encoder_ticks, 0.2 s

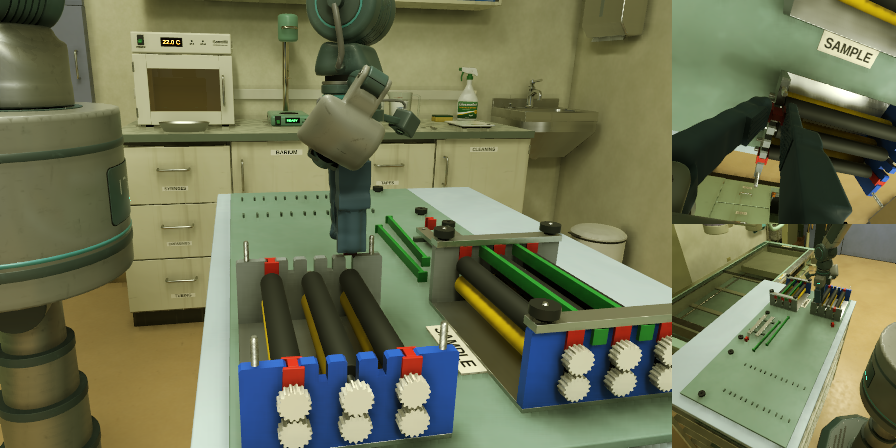R joints 40 46 103 -3 29 146, 454 -360 110, 0 -4 -100, -5 -100 4, 16. Torso joints 283. Base. Camera 296 -905 296, 24 93 -28, 97 -25 1
2499,2573,3221,2010,2378,3714,16,283,0,0,2048

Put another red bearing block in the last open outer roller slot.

2499,2578,3220,2009,2373,3715,10,283,0,0,2048
